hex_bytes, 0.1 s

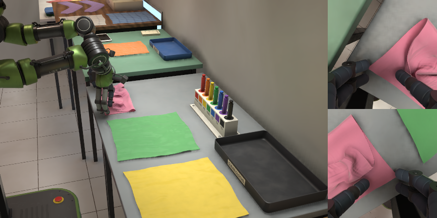R -205 609 1204, 0 100 -1, -22 -1 -97, 38, tips 0 -28 145, 12 27 147, -12 26 147. L -256 610 1403, 0 100 0, 73 0 -68, 38, tips 0 28 146, 12 -27 146, -12 -27 147. Base. Camera 634, 0 46 89, 100 0 0

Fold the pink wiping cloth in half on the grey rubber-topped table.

800800800800800800B40800800800800800800800800800800800800800800800B1C800800800800800800800800800800800800
